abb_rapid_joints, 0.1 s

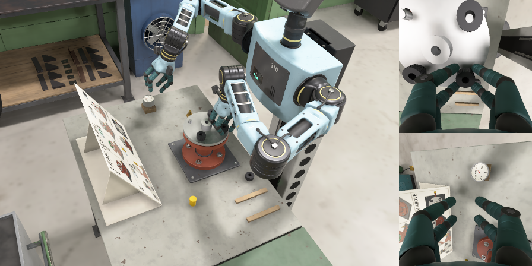R joints 85 82 -85 137 -111 80 54, 419 -285 170, 37 -5 -93, -93 -5 -37, 31, tips 18 -23 131, 19 23 131, -19 24 131, -19 -24 131. L joints 85 25 -82 130 -90 97 -72, 281 26 177, -1 0 -100, -100 -5 1, 20, tips 18 18 131, 19 -18 131, -19 -18 131, -19 18 131. Torso joints 750. Base. Camera 817 791 1073, -35 -61 -71, -90 44 6
T_ROB_R: MoveAbsJ [84.9,82.3,-85.3,136.9,-110.7,80.1,54.2], vmax, fine, tool0;
T_ROB_R: g_MoveTo 30.6;
T_ROB_R: Set_thumb [18.5,-23.3,131.2];
T_ROB_R: Set_index [18.6,23.5,131.4];
T_ROB_R: Set_middle [-18.6,23.7,131.1];
T_ROB_R: Set_ring [-18.6,-23.7,131.3];
T_ROB_L: MoveAbsJ [84.7,24.9,-82.0,130.1,-89.8,97.2,-72.3], vmax, fine, tool0;
T_ROB_L: g_MoveTo 19.7;
T_ROB_L: Set_thumb [18.3,17.9,131.4];
T_ROB_L: Set_index [18.6,-18.0,131.4];
T_ROB_L: Set_middle [-18.6,-18.4,131.2];
T_ROB_L: Set_ring [-18.6,17.9,131.0];
Set_torso [749.8];
Set_base [0.0,0.0,0.0];

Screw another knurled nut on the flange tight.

T_ROB_R: Set_thumb [18.5,-23.2,131.2];
T_ROB_R: Set_middle [-18.6,24.0,130.9];
T_ROB_R: Set_ring [-18.6,-24.1,131.0];
T_ROB_L: MoveAbsJ [84.6,24.8,-82.0,130.1,-90.1,97.2,-35.2], vmax, fine, tool0;
T_ROB_L: g_MoveTo 19.1;
T_ROB_L: Set_thumb [18.2,17.9,131.6];
T_ROB_L: Set_index [18.6,-17.6,131.4];
T_ROB_L: Set_middle [-18.6,-18.2,131.2];
T_ROB_L: Set_ring [-18.6,17.5,131.0];
Set_base [-0.1,0.1,0.0];
